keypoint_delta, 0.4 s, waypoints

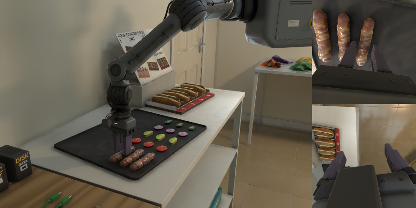R 588 6 1695, 0 100 0, 97 0 -24, 94. L -123 492 956, 0 100 0, -80 0 61, 37. Base. Camera 529, 0 32 95, 100 0 0

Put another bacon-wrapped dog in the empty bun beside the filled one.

R500500500 L500510500506501494495501503 B500500500
